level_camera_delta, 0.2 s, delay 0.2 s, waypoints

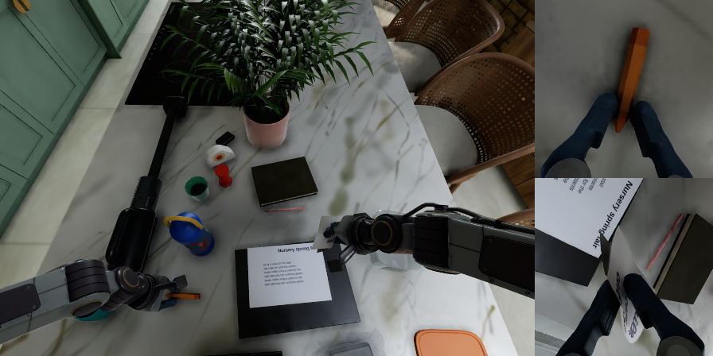R 151 535 152, -35 91 25, -74 -42 52, 2. L -244 661 32, 25 97 -2, -7 -1 -100, 12. Base. Camera 680, 0 87 50, 100 0 0

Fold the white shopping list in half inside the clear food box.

R500500500501505500503 L504485499500500500488 B500500500
